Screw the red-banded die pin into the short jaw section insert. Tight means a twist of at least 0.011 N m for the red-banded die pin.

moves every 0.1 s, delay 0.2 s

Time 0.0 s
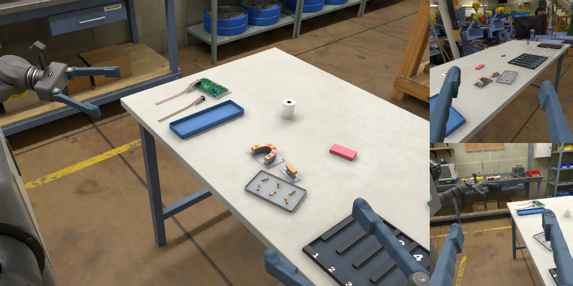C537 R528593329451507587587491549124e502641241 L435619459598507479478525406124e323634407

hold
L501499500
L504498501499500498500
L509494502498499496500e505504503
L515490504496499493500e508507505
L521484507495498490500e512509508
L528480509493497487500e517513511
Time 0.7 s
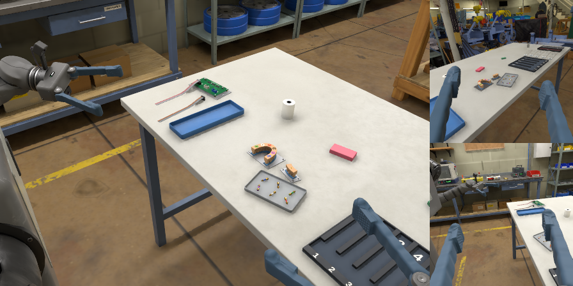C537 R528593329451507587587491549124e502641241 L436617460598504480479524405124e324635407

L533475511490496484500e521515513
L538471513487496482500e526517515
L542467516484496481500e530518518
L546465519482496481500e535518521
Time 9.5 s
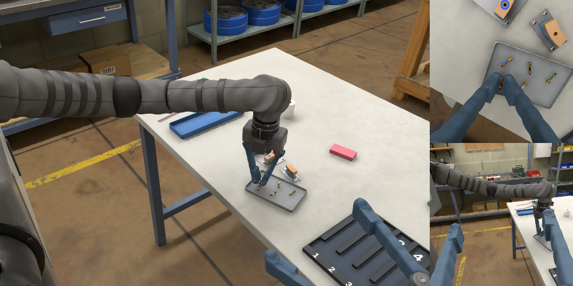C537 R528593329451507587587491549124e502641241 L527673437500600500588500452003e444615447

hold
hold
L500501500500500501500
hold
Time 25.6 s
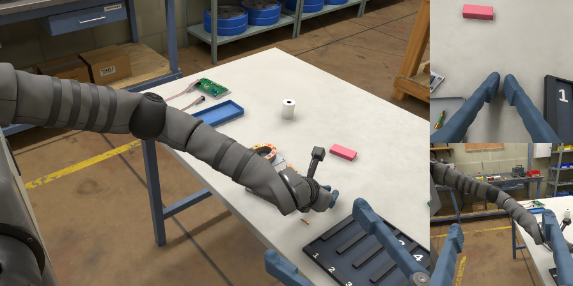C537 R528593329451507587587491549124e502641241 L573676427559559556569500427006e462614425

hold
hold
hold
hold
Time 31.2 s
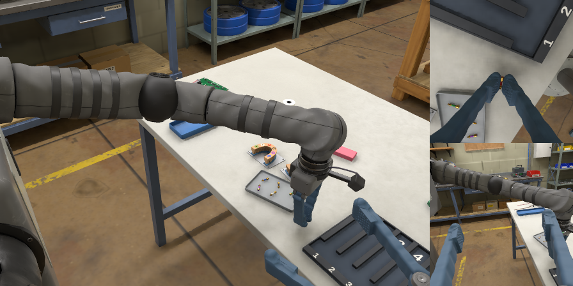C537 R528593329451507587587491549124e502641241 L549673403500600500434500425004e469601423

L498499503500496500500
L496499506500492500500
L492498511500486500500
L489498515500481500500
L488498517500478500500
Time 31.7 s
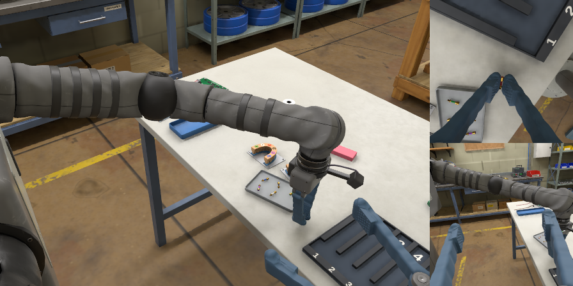C537 R528593329451507587587491549124e502641241 L548673405500600500440500420004e467601426

L487499518500477501500
L487500518500477501500
L487500518500477501500
L487500518500478500500
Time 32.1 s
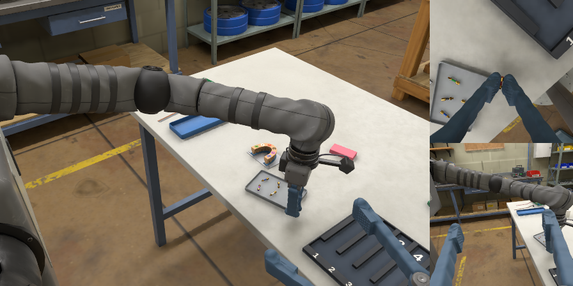C537 R528593329451507587587491549124e502641241 L544672410500600500461500408004e464601431

L487500518500478500500
L487500518500478500500e487495519
L488500518499477501500
L488500519500477501500
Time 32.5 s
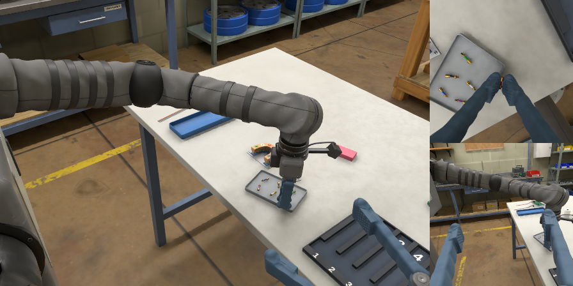C537 R528593329451507587587491549124e502641241 L540673416500600500487500401004e460601437

L487500518500477500500
L487500518500477500500
L487500519500477500500
L488500518500478500500
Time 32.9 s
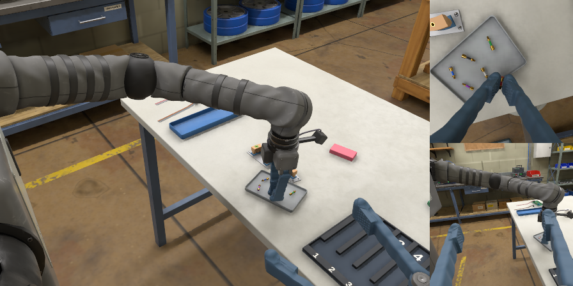C537 R528593329451507587587491549124e502641241 L535673423500600500518500402004e455600445

L487500518500478500500
L487500518500478500500
L487500518500477501500
L487500518500477501500
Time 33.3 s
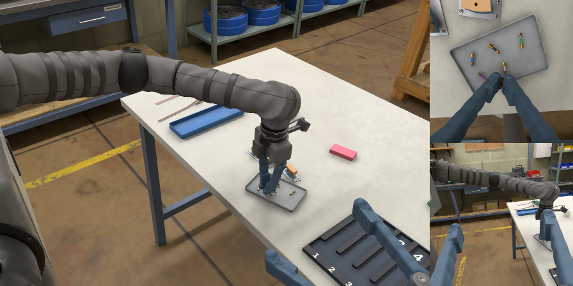C537 R528593329451507587587491549124e502641241 L531673429500600500541500409004e451599449

L487501518500477500500
L487502518500477500500
L488503518500478500500
L490502515500481500500
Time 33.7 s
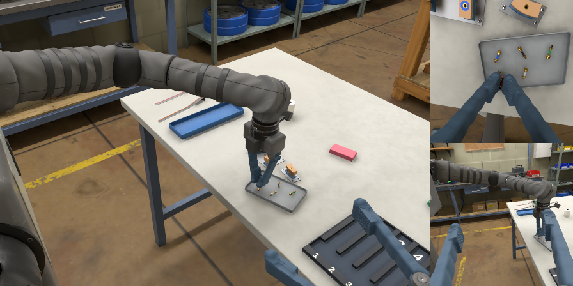C537 R528593329451507587587491549124e502641241 L526673436500600500567500426004e445598454

L492502512500486500500
L495501507500491500500
hold
L499500501
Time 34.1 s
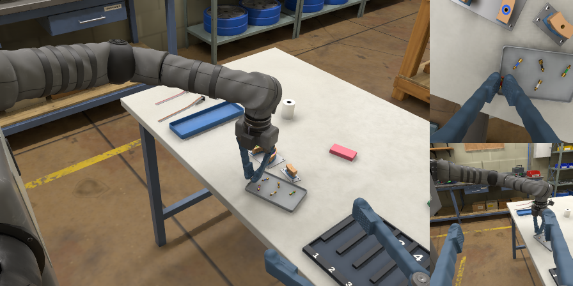C537 R528593329451507587587491549124e502641241 L523673440500600500580500440004e442597457

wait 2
L500504500
L500507500
L500509499
L500508500
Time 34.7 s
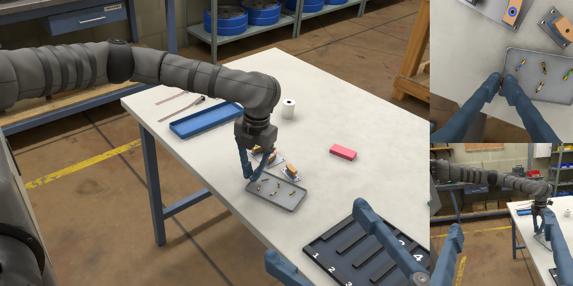C537 R528593329451507587587491549124e502641241 L523674441500600500581500441004e442598457

L500505500
hold
hold
L500503500500500500503
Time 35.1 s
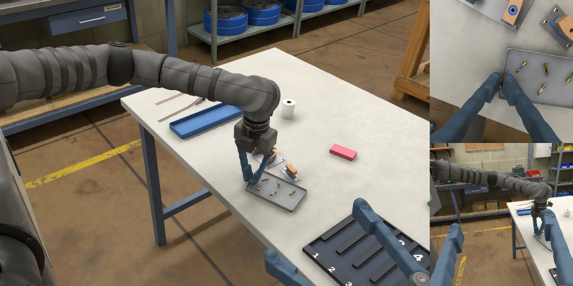C537 R528593329451507587587491549124e502641241 L523676441500600500581500441003e442599456

hold
hold
hold
hold
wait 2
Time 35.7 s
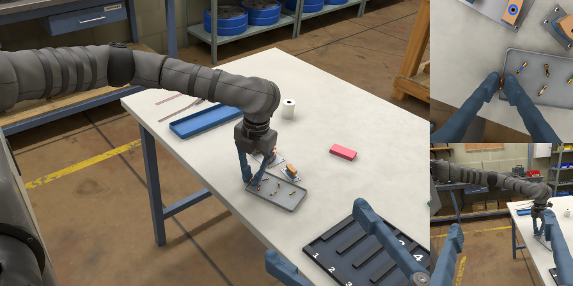C537 R528593329451507587587491549124e502641241 L523677441500600500581500441008e442599456

L502500503498500501500
L503500505497500502500
L505501506496500502500
L505501506497500502500
L505501507498500502500
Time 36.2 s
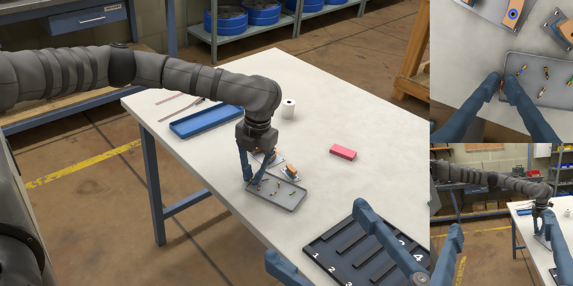C537 R528593329451507587587491549124e502641241 L524677442499600498581500441008e442599456

L504501507
L503500505499500501500
L502500502
hold
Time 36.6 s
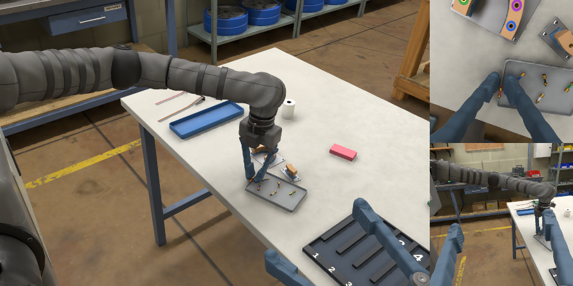C537 R528593329451507587587491549124e502641241 L525677444496600495581500441008e445599453

hold
hold
L500500500500500500492
hold
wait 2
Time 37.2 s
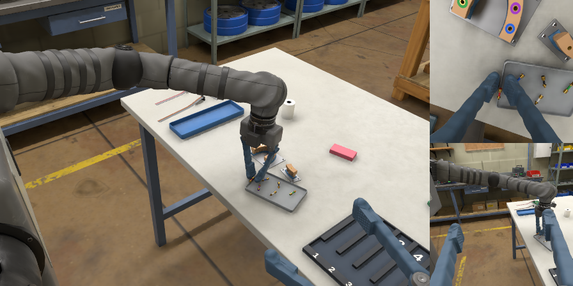C537 R528593329451507587587491549124e502641241 L526677444496600495581500441008e446599453

hold
hold
L500495500
L500490500501500499500
L504484502505501495500
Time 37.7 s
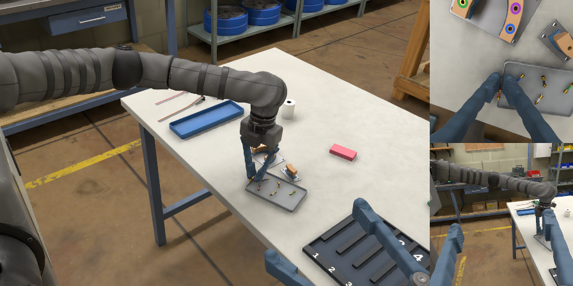C537 R528593329451507587587491549124e502641241 L526677444496600495581500441004e446599453

L508483502509502491500
L512485502513503488500e489491511
L513490502515503486500e488494510
L514493503517503485500
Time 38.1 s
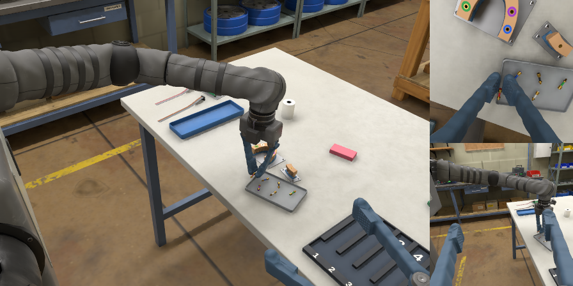C537 R528593329451507587587491549124e502641241 L527672445503600502580499440004e443597456

L514494503517503484500
L514494503517503484500
L514495503517503484500
L514495503517503484500
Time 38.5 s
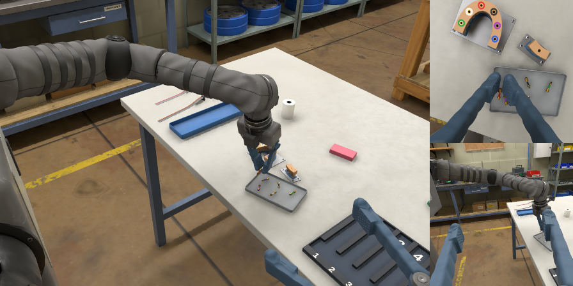C537 R528593329451507587587491549124e502641241 L532669446521596521577497436004e440596459

L514495502517503483500
L514494502517503483500
L514493502517503484500
L514493502517503484500
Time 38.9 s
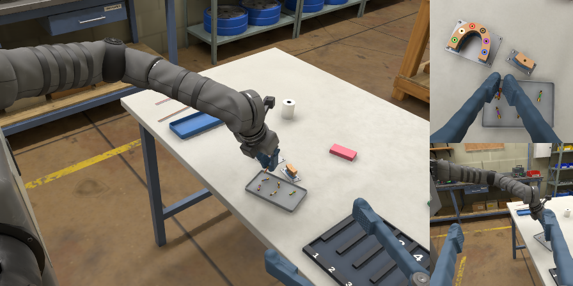C537 R528593329451507587587491549124e502641241 L536668447537586536575496434004e438598459

L514493502517503484500
L514493502517503484500
L514493502517503484500
L513493501517503484500
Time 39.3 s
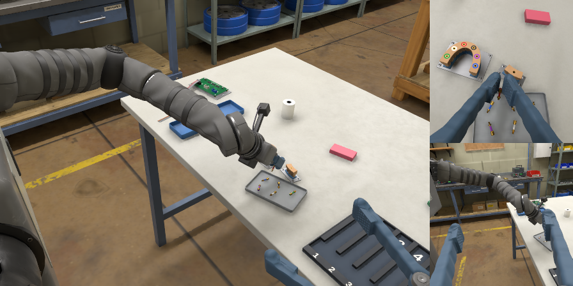C537 R528593329451507587587491549124e502641241 L542665448555566551571495430004e437604458

L513493502517503483500
L513493502517503483500
L513494502517503484500e506515488
L512497503517503484500e507515487
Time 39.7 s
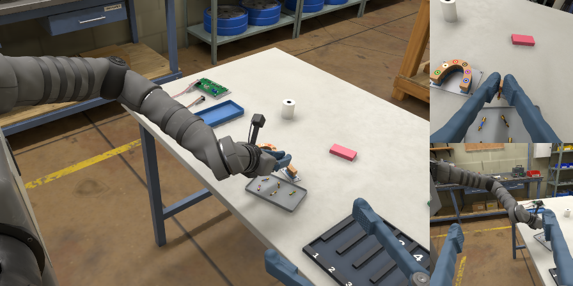C537 R528593329451507587587491549124e502641241 L547663448567543560568496427004e438610455

L511501504516503485500
L509506503513502488500
L506506503509502492500
L503505501505501495500
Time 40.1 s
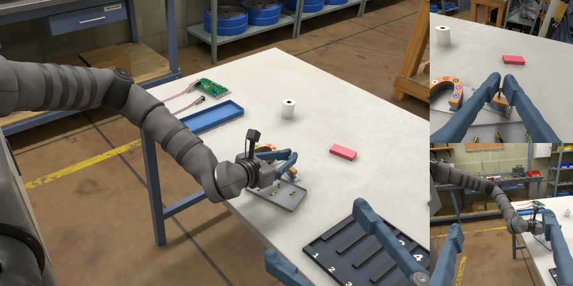C537 R528593329451507587587491549124e502641241 L551662449575517564565499424004e440615450

hold
hold
hold
L500501500501500500500
